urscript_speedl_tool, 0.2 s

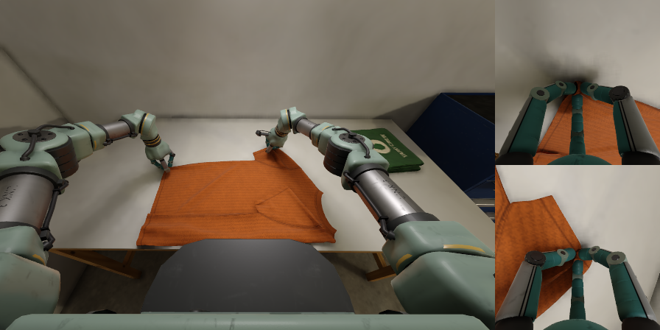R 113 577 634, -20 92 34, 52 -20 83, 6, tips 0 -12 143, 9 5 142, -8 5 142. L -364 578 502, 0 100 1, 50 0 87, 8, tips 0 14 144, 10 -6 144, -9 -6 144. Base. Head 0 48. Camera 1391, 0 74 67, 100 0 0

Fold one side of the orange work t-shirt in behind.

speedl(in_tool([0.000, 0.000, 0.000, 0.00, 0.00, 0.00]), a=5) # right
rq_move(255) # right
set_thumb([0.000, 0.005, -0.002]) # right
set_index([-0.002, 0.000, -0.003]) # right
set_middle([0.003, 0.001, 0.000]) # right
speedl(in_tool([-0.008, 0.001, 0.004, 0.00, 0.00, 0.00]), a=5) # left
rq_move(255) # left
set_thumb([0.000, -0.017, -0.011]) # left
set_index([-0.021, 0.014, -0.014]) # left
set_middle([0.022, 0.016, -0.019]) # left
set_base([0.000, 0.000, 0.00])
set_head([0.00, 0.00])
